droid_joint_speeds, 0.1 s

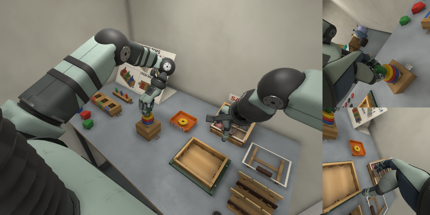R joints 119 38 77 119 64 10 -31, 485 -94 198, -1 0 -100, 92 39 -1, 64, tips 13 1 105, 20 77 105, 5 77 105, -8 34 55. L joints 117 -2 -11 62 -67 -92 -134, 481 215 140, -2 -1 -100, 97 -25 -2, 19, tips 11 -24 104, 18 -56 106, 3 -54 105, -10 -51 102. Torso joints 756. Base. Camera 81 -111 577, 65 42 -63, 54 -84 0

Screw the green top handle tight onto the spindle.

[0.00, 0.00, 0.00, 0.00, 0.00, 0.00, 0.00, 0.20, 0.000, 0.000, 0.000, 0.000, 0.000, 0.000, 0.000, 0.000, 0.000, 0.000, 0.000, 0.000, 0.00, 0.00, 0.00, 0.00, 0.00, 0.00, 0.00, 0.95, 0.005, 0.038, 0.014, 0.005, -0.037, 0.012, -0.003, -0.011, 0.009, 0.000, 0.000, 0.000, 0.000, 0.000, 0.000, 0.00]
